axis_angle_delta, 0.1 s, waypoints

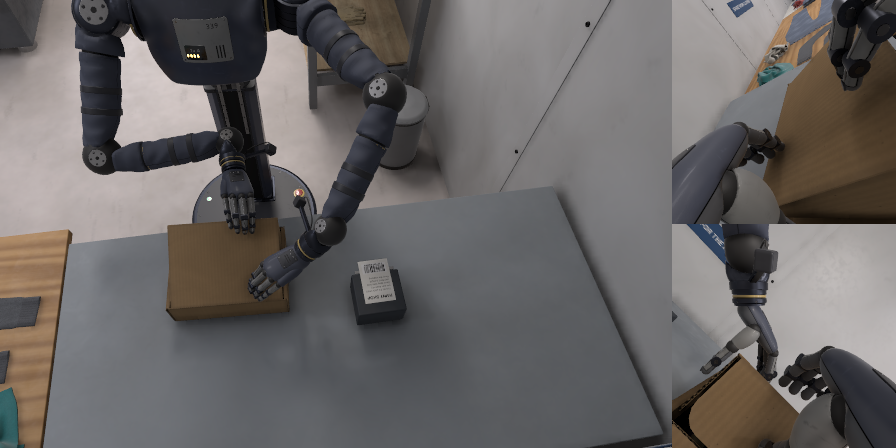R 486 67 152, 70 0 -71, 69 21 69, 57, tips 15 11 124, 21 83 125, 4 83 125, -13 83 121, -27 86 109. L 611 121 102, 1 -22 -98, -41 89 -20, 93, tips 15 7 125, 21 -101 125, 4 -101 125, -13 -102 122, -28 -101 104. Base. Camera 1089 205 1196, -49 7 -87, 9 100 3

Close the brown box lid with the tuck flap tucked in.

right position: 0.9 0.1 0.0; rotation: 0.01 -0.97 -0.24 0.2; gripper: 4.2; thumb: 0.0 0.4 0.0; middle: 0.0 0.0 0.0; ring: 0.0 0.0 0.0
left position: 0.0 0.1 -0.2; rotation: 0.82 -0.54 -0.20 0.4; gripper: 9.1; thumb: 0.0 0.0 0.0; index: 0.1 0.6 0.2; middle: 0.0 0.0 0.0; ring: 0.0 0.0 0.0; little: 0.0 0.0 0.0
base: 0.0 0.0 0.0
